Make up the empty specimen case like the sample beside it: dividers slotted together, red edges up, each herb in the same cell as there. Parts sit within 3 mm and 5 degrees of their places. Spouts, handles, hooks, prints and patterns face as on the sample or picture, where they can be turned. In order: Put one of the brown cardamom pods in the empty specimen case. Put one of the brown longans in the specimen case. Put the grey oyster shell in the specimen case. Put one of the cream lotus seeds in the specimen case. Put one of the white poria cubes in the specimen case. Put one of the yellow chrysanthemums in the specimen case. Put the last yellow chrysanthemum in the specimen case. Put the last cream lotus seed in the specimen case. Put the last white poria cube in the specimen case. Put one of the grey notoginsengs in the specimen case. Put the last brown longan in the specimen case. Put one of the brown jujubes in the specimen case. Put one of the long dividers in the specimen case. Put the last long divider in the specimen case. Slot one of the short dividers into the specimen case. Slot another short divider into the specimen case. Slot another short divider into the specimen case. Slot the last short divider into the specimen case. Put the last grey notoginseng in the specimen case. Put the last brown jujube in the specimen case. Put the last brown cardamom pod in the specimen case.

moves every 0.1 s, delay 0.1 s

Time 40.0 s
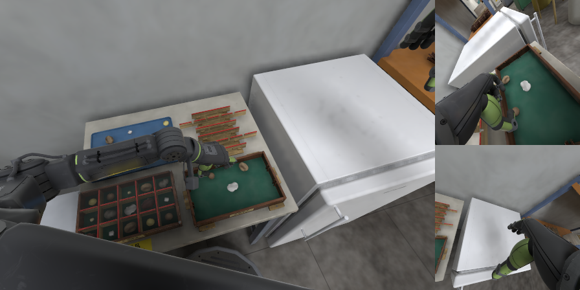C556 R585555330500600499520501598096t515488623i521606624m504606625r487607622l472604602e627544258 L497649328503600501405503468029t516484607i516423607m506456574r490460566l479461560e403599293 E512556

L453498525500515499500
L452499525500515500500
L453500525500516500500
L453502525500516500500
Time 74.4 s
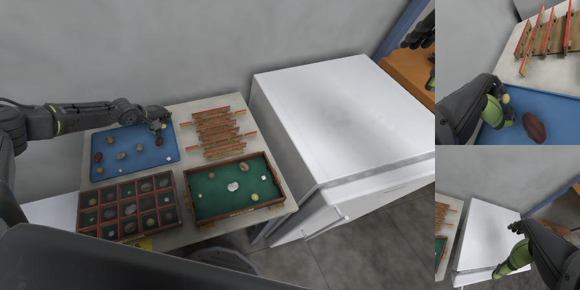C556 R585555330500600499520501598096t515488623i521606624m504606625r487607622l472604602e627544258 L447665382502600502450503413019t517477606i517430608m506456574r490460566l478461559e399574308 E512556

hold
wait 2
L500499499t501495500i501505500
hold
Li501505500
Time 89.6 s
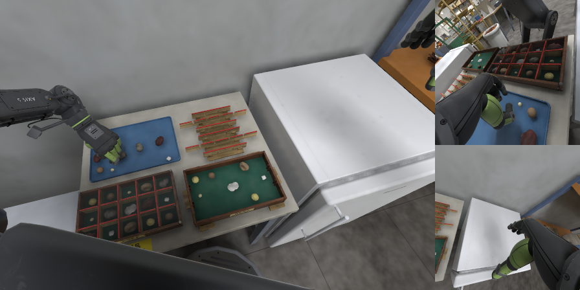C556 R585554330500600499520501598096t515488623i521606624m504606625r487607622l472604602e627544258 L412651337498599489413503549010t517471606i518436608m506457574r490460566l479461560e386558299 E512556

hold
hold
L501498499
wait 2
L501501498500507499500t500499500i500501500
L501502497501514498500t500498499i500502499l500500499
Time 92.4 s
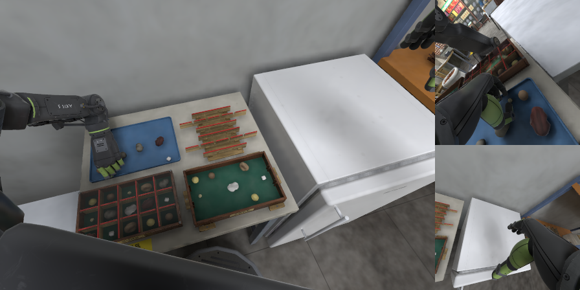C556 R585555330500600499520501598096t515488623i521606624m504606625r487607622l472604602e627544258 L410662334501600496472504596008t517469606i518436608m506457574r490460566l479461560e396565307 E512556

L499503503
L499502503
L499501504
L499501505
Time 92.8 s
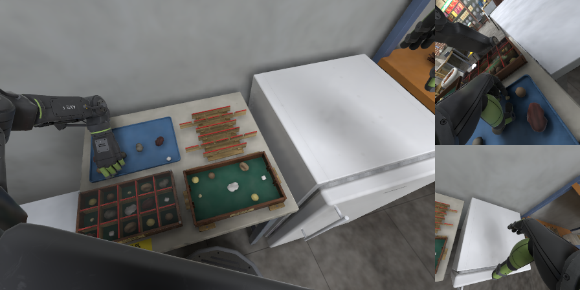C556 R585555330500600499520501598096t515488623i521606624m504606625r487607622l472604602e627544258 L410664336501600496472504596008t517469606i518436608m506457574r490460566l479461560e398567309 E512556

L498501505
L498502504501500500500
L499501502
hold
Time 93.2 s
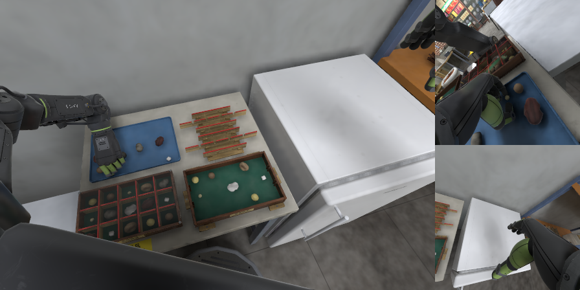C556 R585555330500600499520501598096t515488623i521606624m504606625r487607622l472604602e627544258 L409665338501600496472504596008t517469606i518436608m506457574r490460566l479461560e400569310 E512556

Lt500501500
hold
Lt500496500i501505500
hold
Li501505500
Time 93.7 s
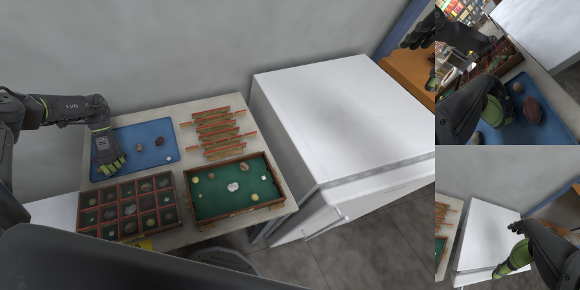C556 R585555330500600499520501598096t515488623i521606624m504606625r487607622l472604602e627544258 L409665338501600497472503596007t517469606i518438608m506457574r490460566l479461560e400569310 E512556

Lt500498500i500505500
Li500505500
Lt500502499i500501499l500500499
Lt501499498i501502498m500500498r500499498l500500498
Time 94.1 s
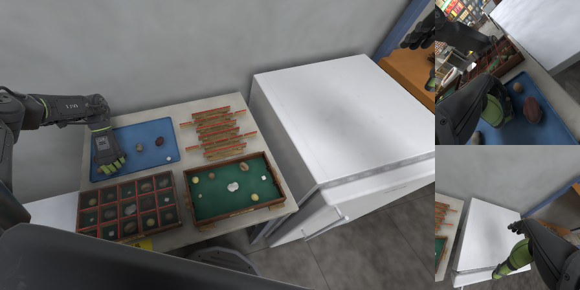C556 R585555330500600499520501598096t515488623i521606624m504606625r487607622l472604602e627544258 L409665338501600497472504596001t517466607i518443608m506457574r490460566l479461560e400569310 E512556

Lt501498498m500500497r500500497l501500497
Lt500496499i500503499m500500497r500500497
Lt500498500i500502500m500500497r500500497l501500497
Lt500499500m500500497r500500497
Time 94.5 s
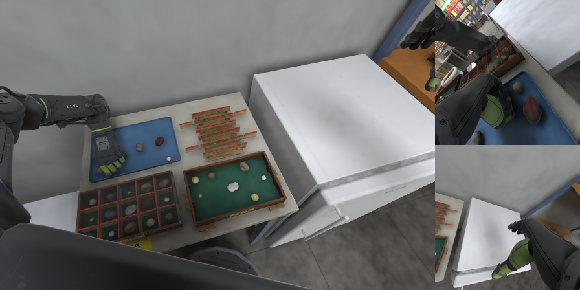C556 R585555330500600499520501598096t515488623i521606624m504606625r487607622l472604602e627544258 L409665338501600497472503596000t518465605i519444607m507457571r490460563l479461557e400569310 E512556

Li500501500m500500497r500499498l500499498
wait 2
Lt500499500m500500501
Lt500501500i500499500r500501500l500501501
Lt500504502i500497500
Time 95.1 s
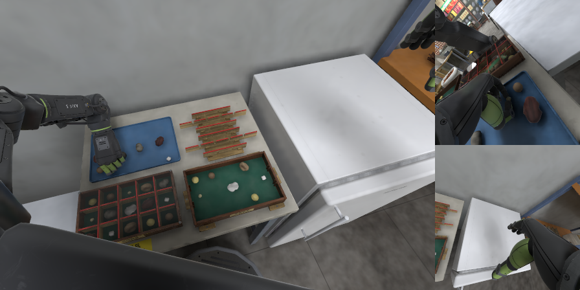C556 R585555330500600499520501598096t515488623i521606624m504606625r487607622l472604602e627544258 L409665338501600497472503596000t518465606i519444608m507457568r491459561l479460555e400569310 E512556

Lt500506502i500495500
Lt500505500i499493500m500500502r500500502l500500502
Lt499505500m500500504
Lm500500504
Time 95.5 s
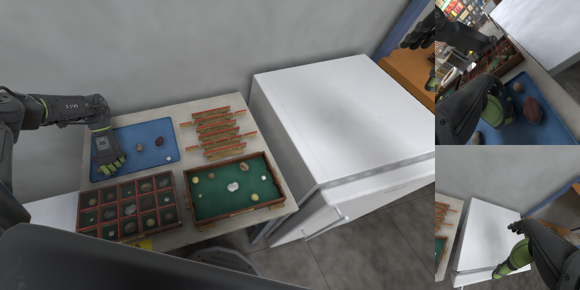C556 R585555330500600499520501598096t515488623i521606624m504606625r487607622l472604602e627544258 L409665338501600497472503596009t518471606i518437608m507457570r491460562l479461556e400569310 E512556

Lm500500503r499500502l500500502
hold
Lr500500502l500500502
Lr500500502
Lt500500501
hold
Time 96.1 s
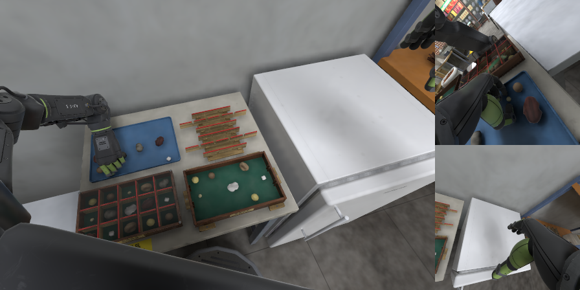C556 R585555330500600499520501598096t515488623i521606624m504606625r487607622l472604602e627544258 L409665338501600497472503596011t517472606i518436608m507457574r490460566l478461559e400569310 E512556

L499499499
L498500498
L498500498
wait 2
L499500499t501495500i501505500
L498500498
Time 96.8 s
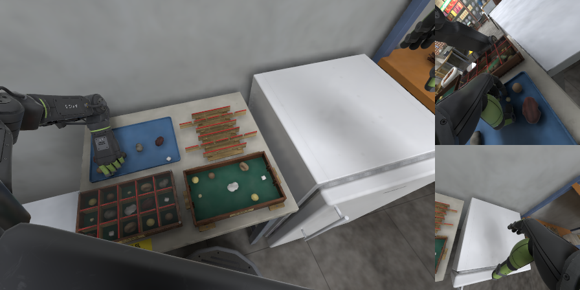C556 R585555330500600499520501598096t515488623i521606624m504606625r487607622l472604602e627544258 L409665338501600497472503596011t517472606i518436608m507457574r490460566l478461559e399569310 E512556

Li501505500
Lt500498500i500505500
L500499499t500498500i500505500
Lt500498500i500505500
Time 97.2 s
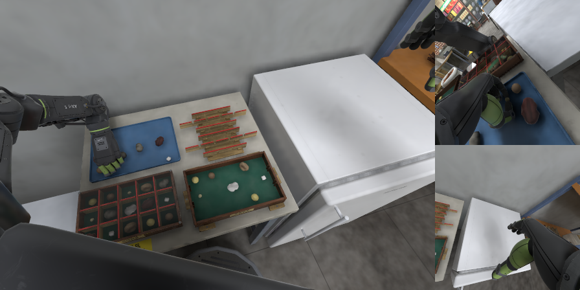C556 R585555330500600499520501598096t515488623i521606624m504606625r487607622l472604602e627544258 L408665338501600497472503596002t517467606i519442608m507457574r490460566l478461559e399569309 E512556

Lt500501499i500501499
Lt501498498i501502498m500500498r500499498l501500498
Lm500500497r500500497
Lt500496499i500503499m500500497r500500497l501500497
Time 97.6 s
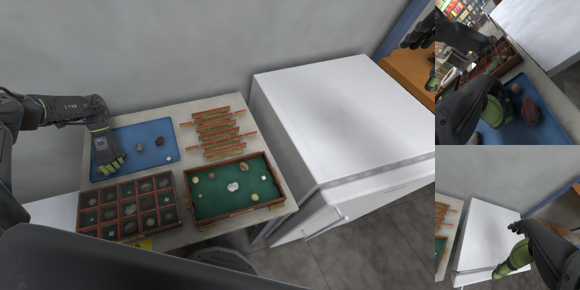C556 R585555330500600499520501598096t515488623i521606624m504606625r487607622l472604602e627544258 L408665338501600497472503596002t518467606i519444607m507457573r490460565l478461559e399569310 E512556

Li500504499m500500497r500500497
Lm500500497r500500497l501500498
Lt500497499m500500497r500500497l500500498
Lm500500497l500500498
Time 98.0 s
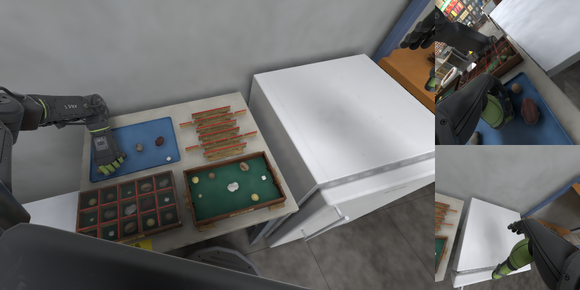C556 R585555330500600499520501598096t515488623i521606624m504606625r487607622l472604602e627544258 L408665338501600497472503596000t518466606i519445608m507457569r490460561l479461556e399569310 E512556

L500495499r500499498l500499498
L501488499t500498499m500499498
L502474499500499500500m500499500r500498499
L507464498501496499500i501502499
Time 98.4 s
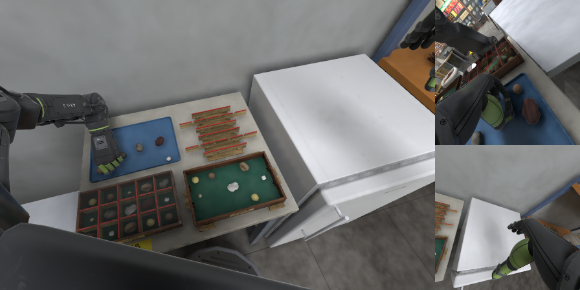C556 R585555330500600499520501598096t515488623i521606624m504606625r487607622l472604602e627544258 L409663338501600497472503596000t518466606i519445608m507456566r490460559l479460553e398567309 E512556

L523466497501492498500r499499501l500500501
L539474496501488498500i500502499m500500501
L550484496502486498500r500500501
L554492496502485498500
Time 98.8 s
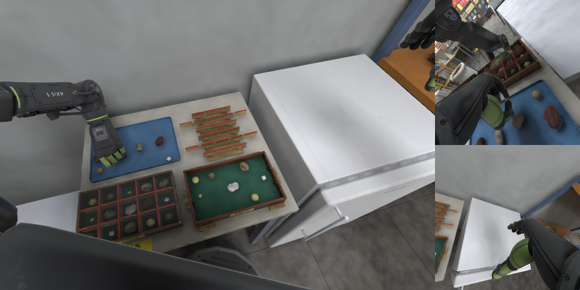C556 R585555330500600499520501598096t515488623i521606624m504606625r487607622l472604602e627544258 L418650337503600499462502592000t518466606i519445608m507456566r490458559l478460554e392559305 E512556

L554496497502485498500m500500501e504497504
L554498496502485497500e506497506
L554499495502485497500
L554499496503485497500
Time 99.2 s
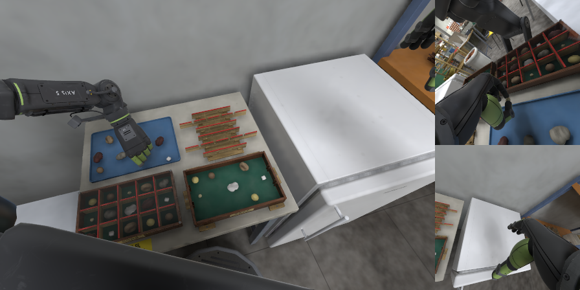C556 R585555330500600499520501598096t515488623i521606624m504606625r487607622l472604602e627544258 L441648336506600503442501582000t518466606i519445608m507456567r490458560l478460554e393557306 E512556

L553499496503486498500
L553499496503486498500
L554499496503485497500
L554500496502485497500
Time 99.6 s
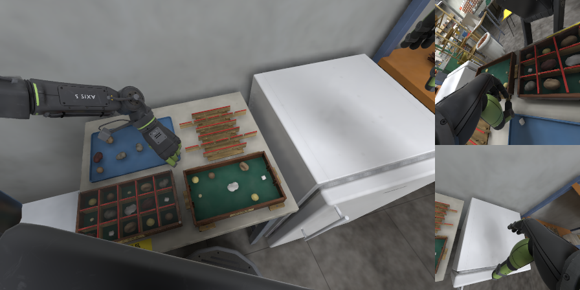C556 R585555330500600499520501598096t515488623i521606624m504606625r487607622l472604602e627544258 L464647335508599508426500567000t518466606i519445608m507456568r490458560l478460554e397558310 E512556

L554500496502485497500
L554500496503486498500e529494519
L553501496503486498500e536492521
L552506496503485497500e542490521
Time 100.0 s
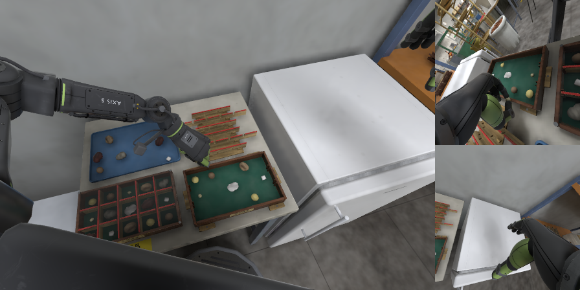C556 R585555330500600499520501598096t515488623i521606624m504606625r487607622l472604602e627544258 L488648333509599513413501550000t518466606i519445608m507456568r490458560l478460554e407557317 E512556

L547515497503485497500e550494520
L539524497503486498500
L522529498502491499500
L506529500502496499500
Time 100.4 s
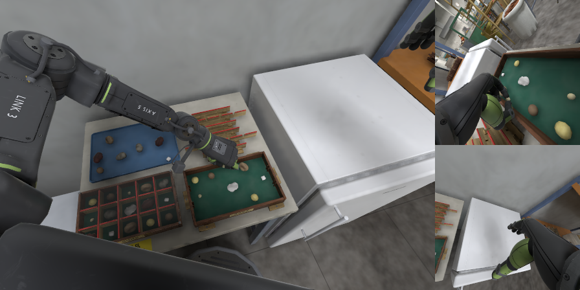C556 R585555330500600499520501598096t515488623i521606624m504606625r487607622l472604602e627544258 L508654332509598518405503530000t518466606i519445608m507456568r490458560l478460554e428554326 E512556

L498522499
L497512499
L498504500
L499501500
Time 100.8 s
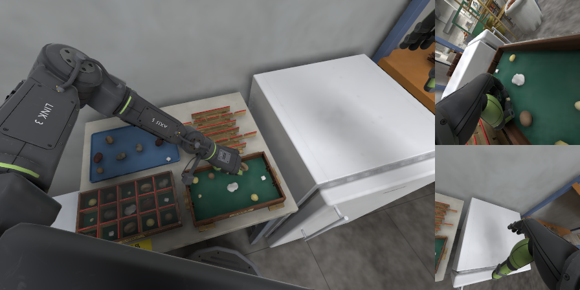C556 R585555330500600499520501598096t515488623i521606624m504606625r487607622l472604602e627544258 L510664332509598519404504526000t518466606i519445608m507456568r490458560l478460554e433561326 E512556

hold
hold
Lt499499499i500502499
Lt500499500i500501500
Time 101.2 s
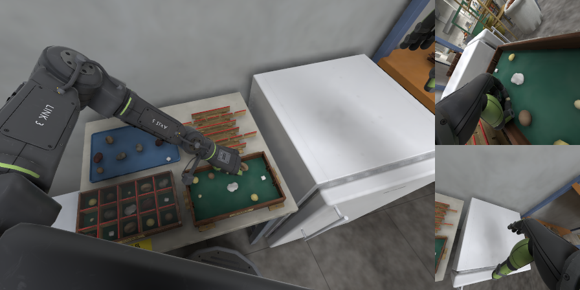C556 R585555330500600499520501598096t515488623i521606624m504606625r487607622l472604602e626544258 L510664332509598520404504527000t518465606i519445608m507456568r490458560l478460554e432561326 E512556

Lt500501500i500499500
Lt500504500i499497500
Lt500506500i499495500
Lt500509501i499488500m500500502r500500502l500500502
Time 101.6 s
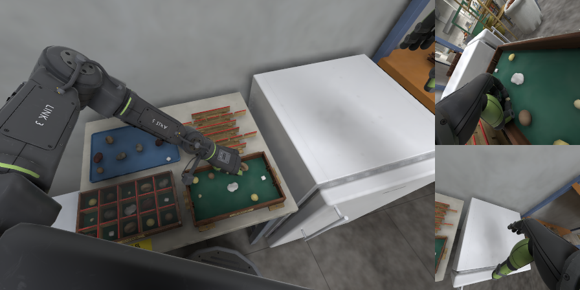C556 R585555330500600499520501598096t515488623i521606624m504606625r487607622l472604602e627544258 L510664332509598519404504527002t518467606i519443607m507456568r490458560l478460554e432561326 E512556

Lt499510502i498487500m500501504l500501504
Lt499508501i499489500m499501505
Li500498500r500500502l501501503
L498499500t498505500i500503500m500500502
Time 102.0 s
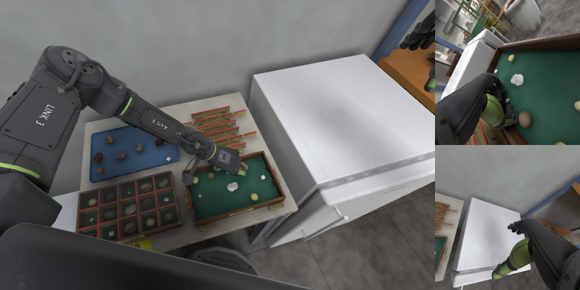C556 R585555330500600499520501598096t515488623i521606624m504606625r487607622l472604602e626544258 L510664332509598519404504526017t518475606i517430607m507457572r490458562l478461558e433561326 E512556

L498496500m500500501r500500502
L499484501t497503500m500500501r500500502
L497471502500499500500
L486466505499493500500t496501499r500501501
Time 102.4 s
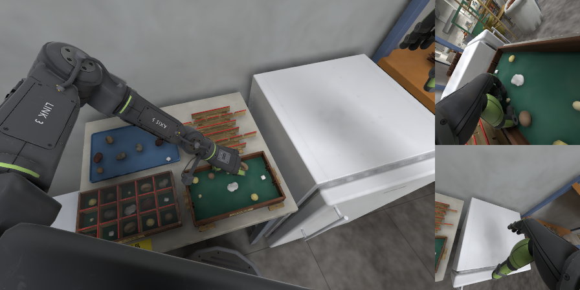C556 R585555330500600499520501598096t515488623i521606624m504606625r487607622l472604602e626544258 L510662331509598519404503526018t519477606i517433607m506457574r490458564l479461559e433558327 E512556

L472469508498487499500t497500500r500501501
L460479510498483499500t501495499e469476492
L454489511497482500500e457492487
L452496512497483500500t502496500e452502483
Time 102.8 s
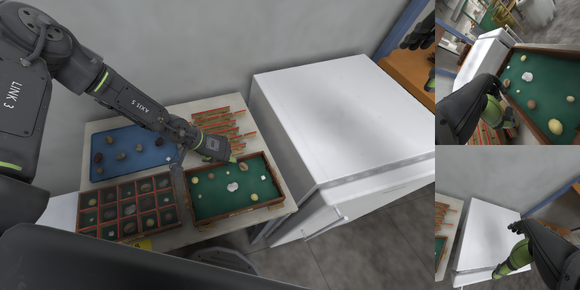C556 R585555330500600499520501598096t515488623i521606624m504606625r487607622l472604602e626544258 L499650335506598519401504509017t516477606i517433607m506457574r490459565l479461559e426544325 E512556

L451498513497482499500t501499501e455503481
L451500513498482500500e458503479
L453504513498483500500t500500501
L453508512497483500500
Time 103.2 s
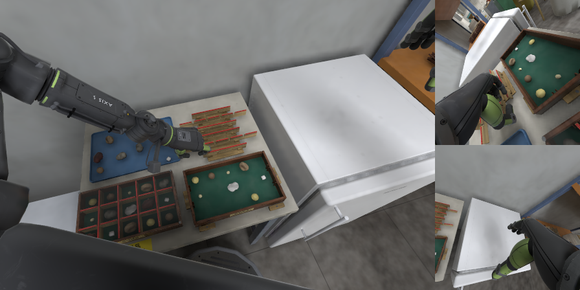C556 R585555330500600499520501598096t515488623i521606624m504606625r487607622l472604602e627544258 L479649341502599516402505482014t517473606i517433607m506457574r490459566l479461559e406545317 E512556

L455510512497483500500
L463513509498486500500
L473513507499490501500
L486508503500495501500
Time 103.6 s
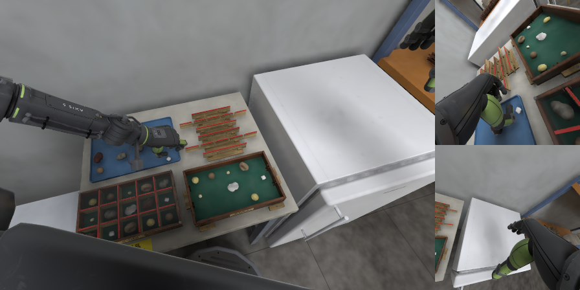C556 R585555330500600499520501598096t515488623i521606624m504606625r487607622l472604602e627544258 L460654346499599512409504459014t517473607i517433607m506457574r490459566l479461559e394549308 E512556

L496501501
hold
L500499499500500500500
L501499499
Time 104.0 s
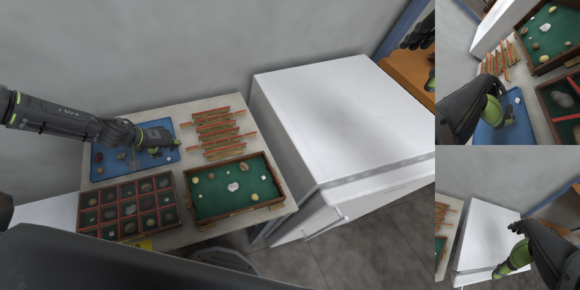C556 R585555330500600499520501598096t515488623i521606624m504606625r487607622l472604602e627544258 L456656347498599511411503455014t517473607i517433607m506457574r490459566l479461559e393551307 E512556

L500500499
L501506496500501500500
L501514493
L501517494500501500500
L500515497
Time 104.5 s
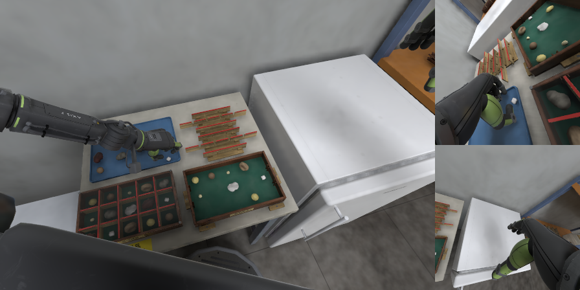C556 R585555330500600499520501598096t515488623i521606624m504606625r487607622l472604602e627544258 L457660346498599511410503456014t517473607i517433607m506457574r490459566l479461559e393554307 E512556

L500511498
L500506499
L500502499
Li500500501
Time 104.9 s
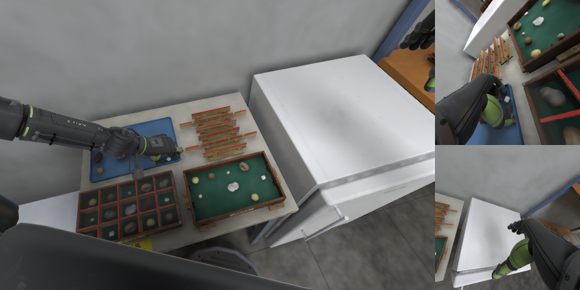C556 R585555330500600499520501598096t515488623i521606624m504606625r487607622l472604602e627544258 L457665346499599511410504457014t517473607i517433607m506457574r490459566l479461559e393559306 E512556

hold
hold
L499502500t501495500i501505501
Li501505500
L499501500i500505500
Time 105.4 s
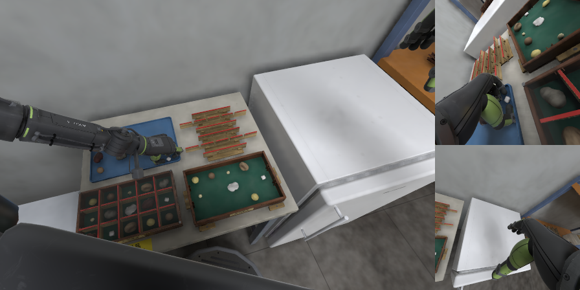C556 R585555330500600499520501598096t515488623i521606624m504606625r487607622l472604602e627544258 L457665346499599511410504457012t517472607i518434608m506457574r490459566l479461559e393560306 E512556

Lt500498500i500505500
Li500505500
Lt500498500i501505500
Lt500501499i500501499
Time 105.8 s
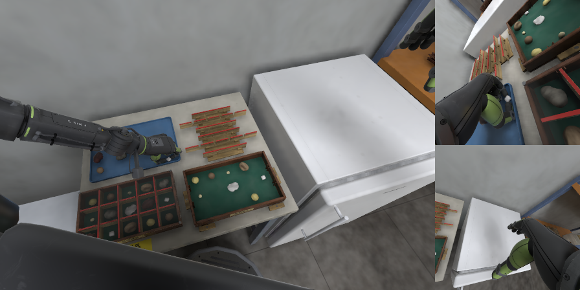C556 R585555330500600499520501598096t515488623i521606624m504606625r487607622l472604602e627544258 L457665346498599511410503456005t518468607i518440608m506457574r490459566l479461559e393560306 E512556

Lt500498498i500503498m500500498r500500499l500499499
Lt500497498m500500497r500500497l500500497
L500499499m500500497
Lt501497499i501503499m500500497r500500497l501500497
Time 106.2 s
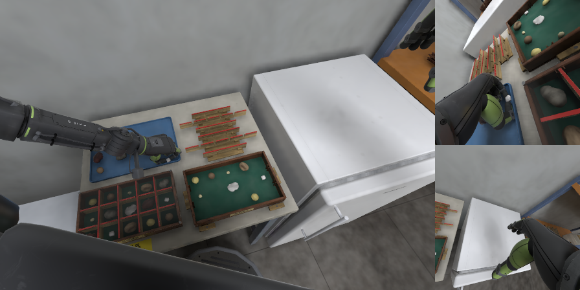C556 R585555330500600499520501598096t515488623i521606624m504606625r487607622l472604602e627544258 L457665346498599511410503456002t517467605i519443607m506457572r490459564l479461558e393560306 E512556

Lm500500497r500500497
Lm500500497l501499498
Lt500498499i500504499m500500497r500500497l500499498
hold
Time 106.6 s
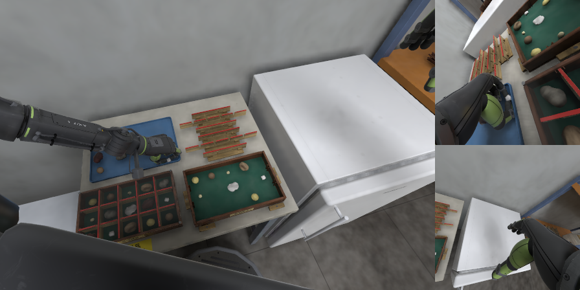C556 R585555330500600499520501598096t515488623i521606624m504606625r487607622l472604602e627544258 L457665346498599511410503456002t518466606i519442607m506457568r491460561l479460555e393560306 E512556

Lm500499498r499499498l500499498
L499500500
hold
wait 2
L499495499t500499499m500500499r500499499
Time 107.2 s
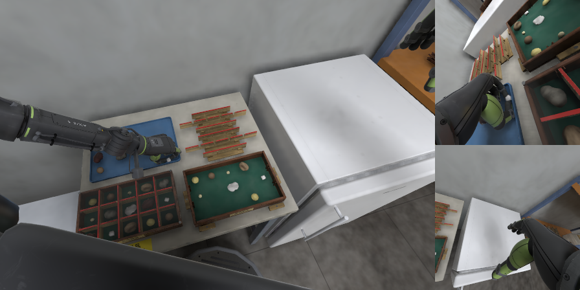C556 R585555330500600499520501598096t515488623i521606624m504606625r487607622l472604602e627544258 L457665346499599511410503456002t518466606i518443607m506456565r490459558l479459552e393560307 E512556

L500489499i501503499r500499500
L502476499m500500501l500500501
L504466496500501500500r500500501
Re500500500 L515467487499502499500r500500501e501473501
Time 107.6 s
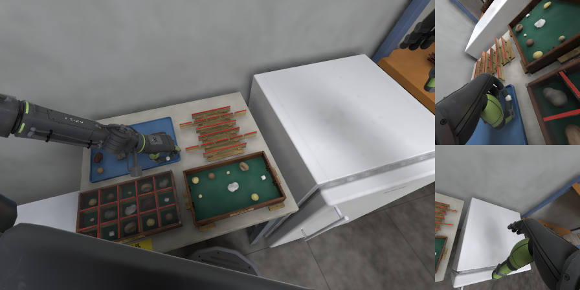C556 R585555330500600499520501598096t515488623i521606624m504606625r487607622l472604602e627544258 L457660346498599511410503457002t518466606i519442608m506456565r490458558l479459552e393555307 E512556

L525475476498503499500i500503499m500500501l501501501e503486502
L531484469498504500500t499500500r500500501e506495505
L536489467498504499500m500500501e506504506
Re500502501 L539495464498504499500l500500501e507516507
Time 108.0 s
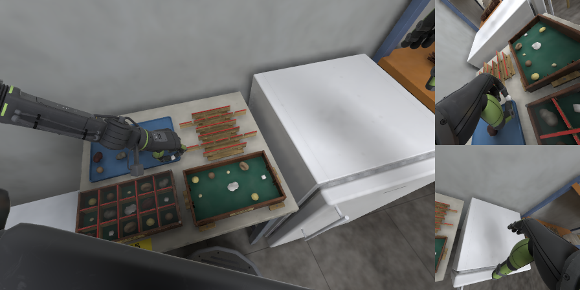C556 R585554330500600499520501598096t515488623i521606624m504606625r487607622l472604602e627543258 L466649337500600509408503460002t518466606i519442608m506456566r490458559l479460554e393547307 E512556

L539498463498504499500t500499499m500500501r500500501e507526505
L539499463498504499500e510530506
L538500463498504499500e514530508
L538502463498504499500e520527512
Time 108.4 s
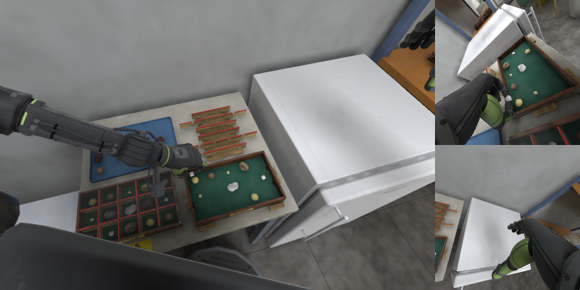C556 R585555330500600499520501598096t515488623i521606624m504606625r487607622l472604602e627544258 L483648322501600506406503466003t517467606i519443608m506456567r490458560l478460555e396556310 E512556

L537504464498504499500e528526514
L534513468498504499500
L528525473498504499500
L517530482498503499500
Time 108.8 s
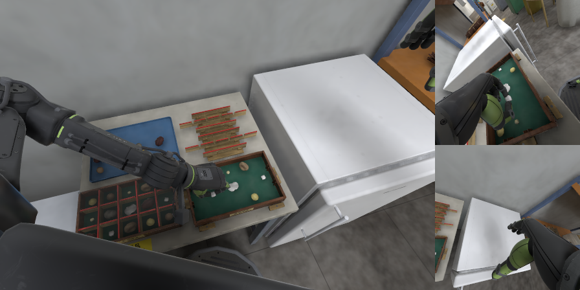C556 R585555330500600499520501598096t515488623i521606624m504606625r487607622l472604602e627544258 L499651306502600503404503471003t517467606i519443608m506456567r490458560l478460555e407568315 E512556

L505528493
L499521498
L498514499
L499506500
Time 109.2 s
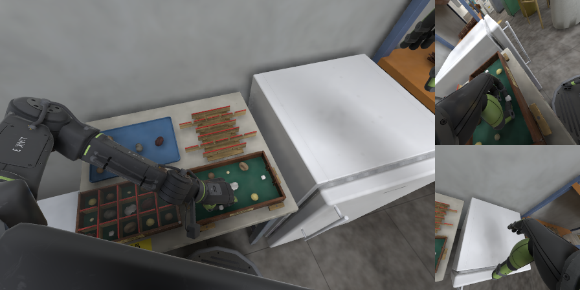C556 R585555330500600499520501598096t515488623i521606624m504606625r487607622l472604602e627544258 L503663302503600501404503474003t517467606i519443608m506456567r490458560l478460555e412579314 E512556

hold
L499500500
hold
hold
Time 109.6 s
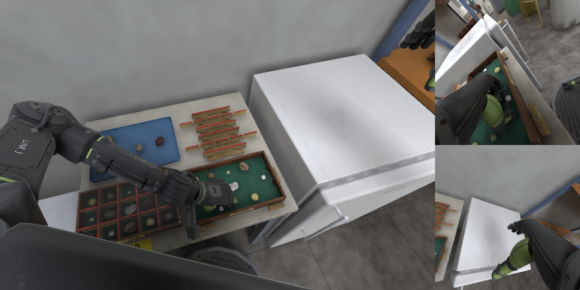C556 R585555330500600499520501598096t515488623i521606624m504606625r487607622l472604602e627544258 L503664302504600501404504474002t517467606i519443608m506456567r490458560l478460555e412580314 E512556

hold
hold
hold
hold
